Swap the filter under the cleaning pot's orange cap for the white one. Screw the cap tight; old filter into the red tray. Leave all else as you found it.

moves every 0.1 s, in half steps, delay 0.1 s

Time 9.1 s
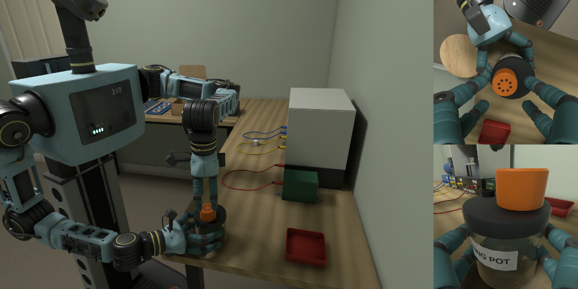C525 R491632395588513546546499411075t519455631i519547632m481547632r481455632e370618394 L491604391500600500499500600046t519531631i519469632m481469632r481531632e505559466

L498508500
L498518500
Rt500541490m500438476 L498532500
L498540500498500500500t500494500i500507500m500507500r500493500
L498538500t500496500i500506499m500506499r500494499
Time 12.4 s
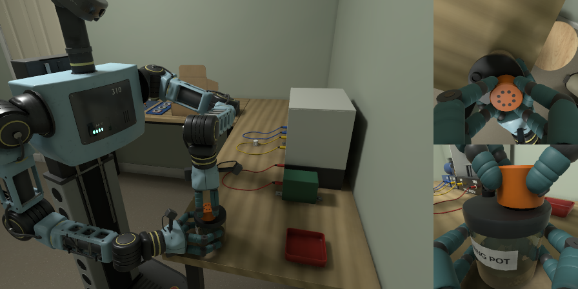C525 R491632395588514546546500411075t519455631i519547632m481547631r481455632e370618394 L491612391500600500527500404018t520517628i519483630m481485629r481517629e502570466

L500496502500360500500e502492500
L500498500500360500500t498477489i501540472m501536475r501461473
L500496502500360500500
L500496502500360500500e502496500
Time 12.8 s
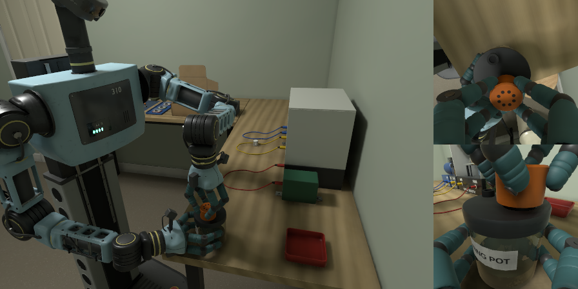C525 R491632395588514546546499411075t519455631i519547632m481547631r481455632e370617394 L491612391500600500589500455018t520517628i519483629m481485629r481517629e502570465

L500496502500360500500
L500496502500360500500i501540473m501536476r501461474
L500496502500360500500i501539473m501536476r501461474
L500496502500360500500
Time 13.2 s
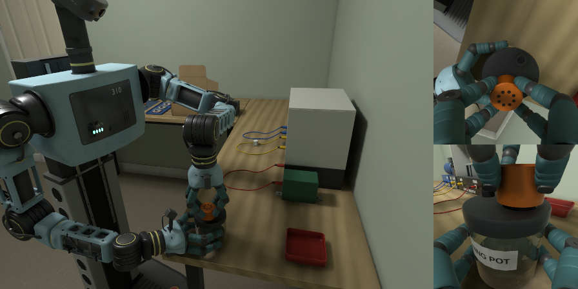C525 R491632395588513546546499411075t519455631i519547632m481547631r481455632e370618394 L491612391500600500594500535018t519517629i519483629m481485629r481517629e502571465

L500496502500368500500i501539473m501536476r501461474
L500498502500406498500t499478489i501539473m501536476r501462474
Li501539473m501536476r501462474
L498498502500484498500i501539473m501535476r501462474
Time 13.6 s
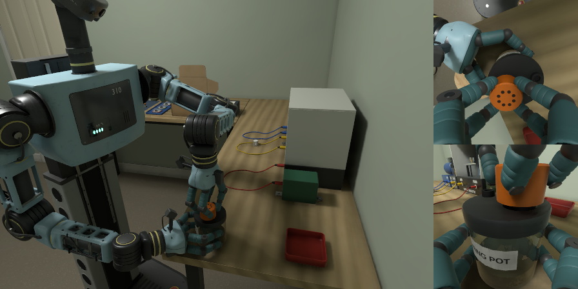C525 R491632395588513546546499411075t519455631i519547632m481547631r481455632e370618394 L491612391500600500552500585018t519517629i519483629m481485629r481517629e501573465

Li501539473m501535477r501461475
Li501539472m501535476r501461474
Li501539472m501536476r501461474
Lt499483493i501532482m501528484r501469483
L498498502500502500500t500494498i500512496m500510496r500488496
L500498502500504500500t500501500i500499500m500499500r500501500
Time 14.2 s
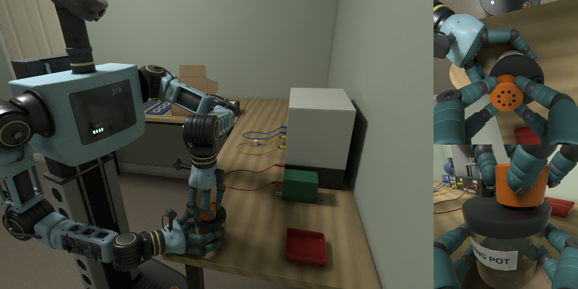C525 R491632395588513546546499411075t519455631i519547632m481547631r481455632e370618395 L491612391500600500546500589019t520518629i519483630m481485629r481518630e501573465

Lt500503500i500497500m500497500r500503500
L500498502500510500500t500505500i500496500m500496500r500504500
L498498502500546500500i500497500
L498498502500590500500
